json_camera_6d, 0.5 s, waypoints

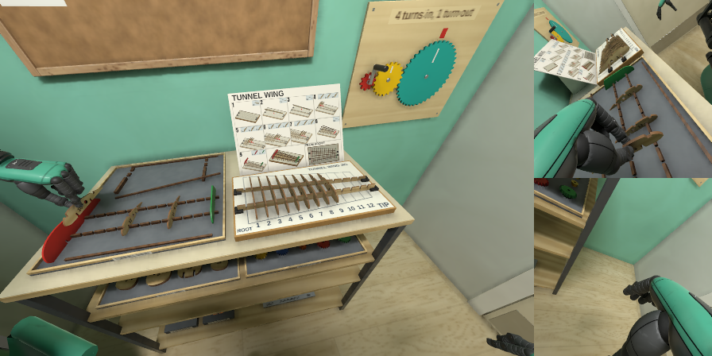R 502 409 358, 5 77 63, 26 -62 74, 96, tips 15 -12 123, 21 106 124, 4 106 125, -13 107 122, -28 104 102. L -485 65 449, 14 75 64, -96 26 -9, 0, tips 15 -39 124, 16 -53 126, 6 -44 66, -10 -40 59, -21 -40 53. Base. Head 15 30. Camera 1275, -4 -77 -63
{"right": {"position": [0.502, 0.409, 0.358], "rotation": [-0.964, -0.133, 0.232, 0.263, -0.621, 0.739], "gripper": 0.096, "thumb": [0.015, -0.012, 0.123], "index": [0.021, 0.106, 0.124], "middle": [0.004, 0.106, 0.125], "ring": [-0.013, 0.107, 0.122], "little": [-0.028, 0.104, 0.102]}, "left": {"position": [-0.485, 0.065, 0.449], "rotation": [0.239, 0.603, -0.761, -0.960, 0.262, -0.094], "gripper": 0.000, "thumb": [0.015, -0.039, 0.124], "index": [0.016, -0.053, 0.126], "middle": [0.006, -0.044, 0.066], "ring": [-0.010, -0.040, 0.059], "little": [-0.021, -0.040, 0.053]}, "base": [0.000, 0.000, 0.000], "head": [0.270, 0.531]}

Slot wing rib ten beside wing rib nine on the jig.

{"right": {"position": [0.502, 0.409, 0.359], "rotation": [-0.964, -0.133, 0.231, 0.263, -0.620, 0.739], "gripper": 0.096, "thumb": [0.015, -0.012, 0.123], "index": [0.021, 0.106, 0.124], "middle": [0.004, 0.106, 0.125], "ring": [-0.013, 0.107, 0.122], "little": [-0.028, 0.104, 0.102]}, "left": {"position": [-0.372, 0.032, 0.445], "rotation": [0.237, 0.588, -0.773, -0.960, 0.263, -0.094], "gripper": 0.000, "thumb": [0.016, -0.047, 0.122], "index": [0.017, -0.045, 0.123], "middle": [0.006, -0.044, 0.065], "ring": [-0.010, -0.041, 0.058], "little": [-0.021, -0.041, 0.053]}, "base": [0.000, 0.000, 0.000], "head": [0.269, 0.531]}
